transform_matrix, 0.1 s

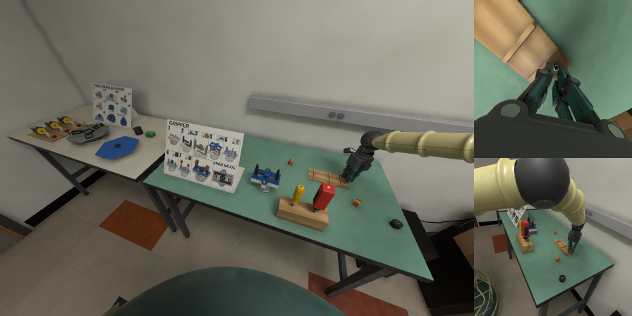R 816 -393 41, 0 0 -100, 42 -91 0, 10. Base. Camera 132 21 659, 72 20 -66, 26 -97 0
matrix: 0.908 0.420 0.003 0.816 0.420 -0.908 -0.001 -0.393 0.002 0.002 -1.000 0.041; gripper: 0.010
base: 0.000 0.000 0.000

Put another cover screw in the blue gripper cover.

matrix: 0.896 0.443 0.002 0.814 0.443 -0.896 0.000 -0.388 0.002 0.001 -1.000 0.051; gripper: 0.009
